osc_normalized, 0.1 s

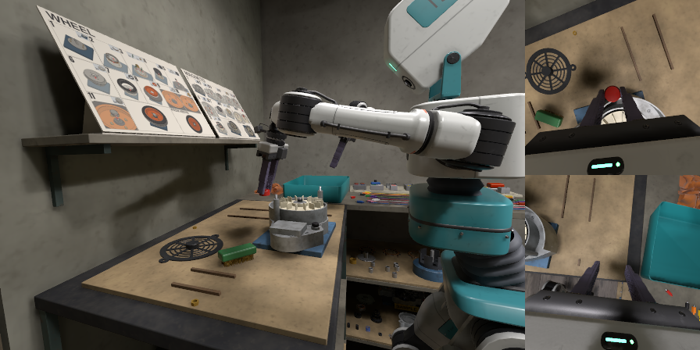R 428 -320 1064, 38 5 -93, 14 -99 0, 60. L 576 60 1005, 28 -1 -96, -4 -100 0, 36. Base. Camera 154 806 1153, 50 -86 -11, -87 -50 -3

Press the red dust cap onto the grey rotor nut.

[0.000, 0.000, 0.000, 0.000, 0.000, 0.000, 0.06, -0.146, -0.003, 0.031, -0.001, 0.001, -0.134, 0.58, 0.000, 0.000, 0.000]
